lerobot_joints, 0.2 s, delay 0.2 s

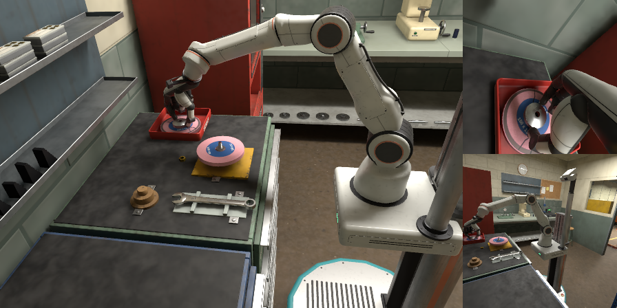R joints 13 26 85 -32 45 26, 745 -188 28, -3 4 -100, 79 -61 -5, 37, tips 21 25 168, 22 105 166, 9 62 106, -14 57 94, -30 56 84. Torso joints 578. Base. Camera 339 896 667, 16 -80 -57, -98 -16 -5
{"j1.pos": 13.2, "j2.pos": 26.3, "j3.pos": 84.5, "j4.pos": -32.4, "j5.pos": 45.3, "j6.pos": 25.9, "grip.pos": 27, "thumb_x.pos": 21.3, "thumb_y.pos": 25.1, "thumb_z.pos": 167.7, "index_x.pos": 21.7, "index_y.pos": 104.7, "index_z.pos": 166.3, "middle_x.pos": 8.7, "middle_y.pos": 61.9, "middle_z.pos": 105.8, "ring_x.pos": -14.0, "ring_y.pos": 57.1, "ring_z.pos": 93.8, "little_x.pos": -30.1, "little_y.pos": 55.7, "little_z.pos": 84.4, "t1.pos": 578.4, "forward.pos": 0.0, "left.pos": 0.0, "turn_left.pos": 0.0}

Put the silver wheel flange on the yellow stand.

{"j1.pos": 13.2, "j2.pos": 27.4, "j3.pos": 84.2, "j4.pos": -31.6, "j5.pos": 46.6, "j6.pos": 24.6, "grip.pos": 24, "thumb_x.pos": 22.1, "thumb_y.pos": 30.1, "thumb_z.pos": 157.8, "index_x.pos": 22.4, "index_y.pos": 102.4, "index_z.pos": 159.0, "middle_x.pos": 8.0, "middle_y.pos": 61.7, "middle_z.pos": 105.7, "ring_x.pos": -14.4, "ring_y.pos": 57.2, "ring_z.pos": 94.3, "little_x.pos": -30.1, "little_y.pos": 55.7, "little_z.pos": 84.0, "t1.pos": 577.3, "forward.pos": 0.1, "left.pos": 0.0, "turn_left.pos": 0.0}
